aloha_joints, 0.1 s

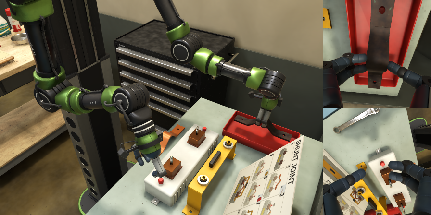R joints -6 -14 126 -17 -76 -156, 428 -218 1058, 0 0 -100, -94 34 0, 42, tips 0 -30 129, 12 29 131, -12 29 131. L joints 2 25 62 -39 -87 -90, 617 306 957, 0 -3 -100, -1 100 -3, 34, tips 0 26 129, 12 -26 131, -12 -26 130. Torso joints 816. Base. Camera 755 -584 1683, -47 63 -62, 81 58 -2
[0.037, 0.442, 1.090, -0.673, -1.519, -1.567, 0.27, 0.000, 0.026, 0.129, 0.012, -0.026, 0.131, -0.012, -0.026, 0.130, -0.097, -0.236, 2.203, -0.290, -1.324, -2.722, 0.33, 0.000, -0.030, 0.129, 0.012, 0.029, 0.131, -0.012, 0.029, 0.131, 0.816, 0.000, 0.000, 0.000]

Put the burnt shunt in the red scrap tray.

[0.039, 0.462, 1.004, -0.675, -1.472, -1.521, 0.15, 0.000, 0.013, 0.123, 0.012, -0.015, 0.126, -0.012, -0.015, 0.126, -0.097, -0.236, 2.202, -0.290, -1.323, -2.722, 0.33, 0.000, -0.031, 0.129, 0.012, 0.029, 0.131, -0.012, 0.028, 0.131, 0.816, 0.000, 0.000, 0.000]
